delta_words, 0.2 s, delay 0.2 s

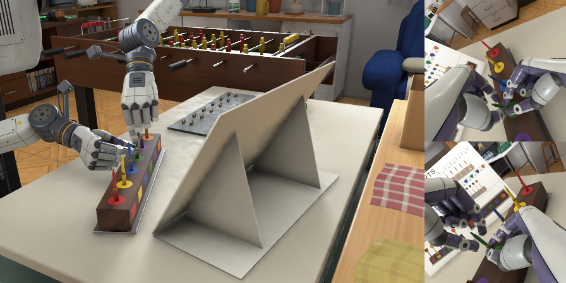R -180 375 823, 94 28 18, 18 0 -98, 0, tips 15 37 124, 16 54 125, 6 45 65, -10 42 57, -22 41 52. L -171 340 827, 2 100 0, -6 0 100, 4, tips 15 -33 125, 16 -60 125, 7 -43 74, -10 -40 66, -21 -39 60. Base. Camera 448, 0 40 92, 100 0 0

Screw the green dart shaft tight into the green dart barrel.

R right 1 open 1t501506498i500495498m500499500r500499500l501499501 L right 1 away 1 tipnear 1 ccw 43 close 1t500500500i500501500m500500499r500500500l500500500 B500500500
